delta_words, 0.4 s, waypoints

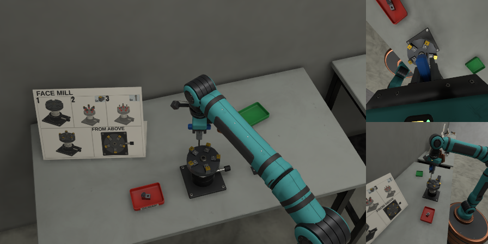R 38 1235 934, 0 100 0, 4 0 100, 15. Camera 2374, -1 78 62, 100 2 0

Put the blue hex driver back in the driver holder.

R right 147 down 8 away 16 ccw 8 close 15
